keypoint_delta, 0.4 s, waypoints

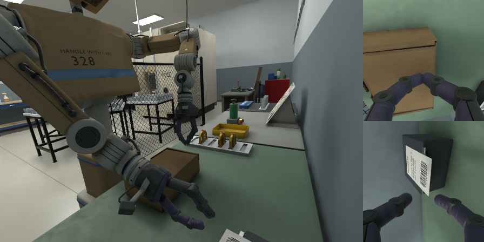R 19 268 260, 80 48 -36, -39 87 31, 30, tips 0 -24 146, 0 23 147. L 1 236 581, -4 94 -34, 83 -15 -53, 0, tips 0 5 146, 0 -6 146. Base. Camera 377, -2 26 97, 100 8 0

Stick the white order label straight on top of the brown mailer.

R520522480501497497497505501t500501500i500500500 L500500500t500489495i500516492 B500500500
